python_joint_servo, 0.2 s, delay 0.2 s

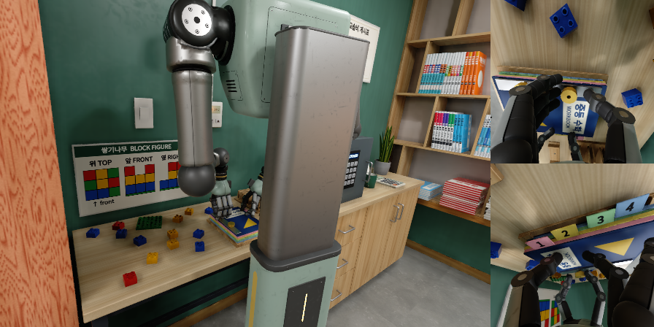R joints 25 45 -73 101 -41 -18 -62, 325 -75 58, -1 53 -85, -100 4 4, 31, tips 0 -25 145, 23 103 129, 0 24 147, -23 103 129. L joints -11 0 -21 100 -40 -94 -109, 321 48 65, -6 -1 -100, 98 17 -6, 35, tips 0 27 145, 23 -24 146, 0 -26 147, -23 -27 147. Torso joints 916. Base. Camera -562 388 534, 86 -43 -26, -43 -90 7
right.servo_j([0.431, 0.784, -1.273, 1.756, -0.710, -0.317, -1.082])
right.gripper.move(0.031)
right.move_thumb(0.000, -0.025, 0.145)
right.move_index(0.023, 0.103, 0.129)
right.move_middle(0.000, 0.024, 0.147)
right.move_ring(-0.023, 0.103, 0.129)
left.servo_j([-0.188, -0.004, -0.374, 1.747, -0.697, -1.636, -1.901])
left.gripper.move(0.035)
left.move_thumb(0.000, 0.027, 0.145)
left.move_index(0.023, -0.024, 0.146)
left.move_middle(0.000, -0.026, 0.147)
left.move_ring(-0.023, -0.027, 0.147)
torso.move(0.916)
base.move(0.000, 0.000, 0.000)

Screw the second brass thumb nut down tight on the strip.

right.servo_j([0.433, 0.776, -1.275, 1.742, -0.718, -0.311, -1.080])
right.gripper.move(0.033)
right.move_thumb(0.000, -0.028, 0.146)
right.move_middle(0.000, 0.023, 0.147)
left.servo_j([-0.237, 0.057, -0.475, 1.812, -0.287, -1.581, -1.247])
left.move_thumb(0.000, 0.028, 0.145)
left.move_index(0.023, -0.025, 0.146)
left.move_middle(0.000, -0.027, 0.147)
left.move_ring(-0.023, -0.026, 0.146)
